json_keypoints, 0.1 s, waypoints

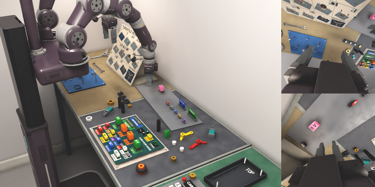R 487 -119 87, 1 1 -100, -61 -79 -2, 28. L 388 147 289, 0 0 -100, 0 -100 0, 94. Base. Camera -301 -1407 846, 43 76 -48, 86 -51 -3
{"right": {"points": [485.9, -121.0, 207.4, 501.3, -100.5, 87.8, 472.4, -138.4, 87.0]}, "left": {"points": [387.7, 147.3, 408.7, 387.6, 90.4, 288.6, 387.6, 204.4, 288.8]}, "base": [0.0, 0.0, 0.000]}

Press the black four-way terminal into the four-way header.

{"right": {"points": [530.8, -49.5, 205.2, 545.0, -18.9, 87.6, 525.3, -62.3, 83.6]}, "left": {"points": [387.6, 147.1, 408.6, 387.5, 90.2, 288.6, 387.5, 204.2, 288.7]}, "base": [0.5, 0.2, 0.001]}
